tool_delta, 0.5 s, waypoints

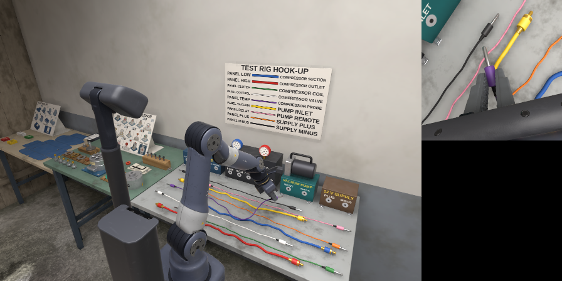R 269 725 963, 47 87 16, 31 0 -95, 13. Base. Camera 1643, -1 41 91, 100 3 0

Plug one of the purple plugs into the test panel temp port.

R494387536533500442487 B500500500
